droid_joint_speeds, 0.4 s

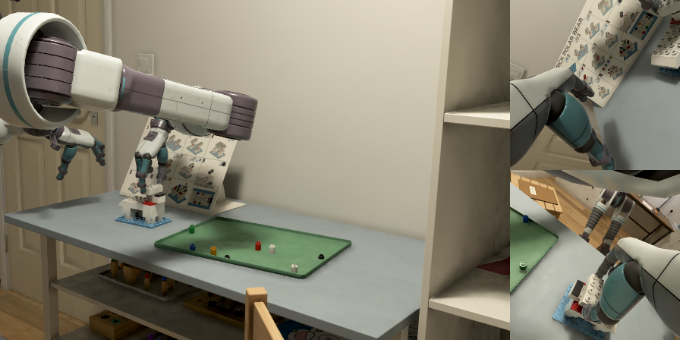R joints 101 34 -82 88 110 -104 -114, 648 -122 120, 0 0 -100, -98 17 0, 36, tips 21 19 153, 21 97 154, 9 56 79. L joints 76 52 -67 129 12 -73 40, 679 148 142, 40 26 -88, -84 48 -24, 119, tips 22 14 152, 30 -130 154, 6 -130 154. Torso joints 433. Camera -1048 -1081 567, 92 34 -20, 35 -94 3

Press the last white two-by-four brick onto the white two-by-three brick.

[0.00, 0.00, 0.00, -0.02, 0.00, -0.01, 0.01, 0.82, 0.002, 0.000, -0.001, 0.000, 0.000, 0.000, 0.000, 0.000, -0.002, 0.00, 0.00, 0.00, 0.00, 0.00, 0.00, 0.00, 0.00, 0.000, 0.000, 0.000, 0.000, 0.000, 0.000, 0.000, 0.000, 0.000, 0.000]
